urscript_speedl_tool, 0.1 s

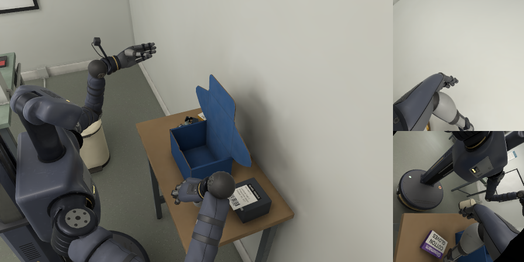R -7 826 582, 16 94 31, -95 6 30, 96, tips 15 -12 123, 21 106 124, 4 106 125, -13 107 122, -28 104 102. L -191 577 1157, 98 -17 -5, -7 -14 -99, 96, tips 15 12 123, 21 -106 124, 4 -106 125, -13 -107 122, -28 -104 102. Base. Camera 1738, 0 66 75, 100 0 0

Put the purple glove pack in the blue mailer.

speedl(in_tool([0.000, 0.000, 0.000, 0.00, 0.00, 0.00]), a=5) # right
rq_move(0) # right
set_thumb([0.000, 0.000, 0.000]) # right
set_index([0.000, 0.000, 0.000]) # right
set_middle([0.000, 0.000, 0.000]) # right
set_ring([0.000, 0.000, 0.000]) # right
set_little([0.000, 0.000, 0.000]) # right
speedl(in_tool([0.000, 0.000, 0.000, 0.00, 0.00, 0.00]), a=5) # left
rq_move(0) # left
set_thumb([0.000, 0.000, 0.000]) # left
set_index([0.000, 0.000, 0.000]) # left
set_middle([0.000, 0.000, 0.000]) # left
set_ring([0.000, 0.000, 0.000]) # left
set_little([0.000, 0.000, 0.000]) # left
set_base([0.136, 0.000, -0.04])
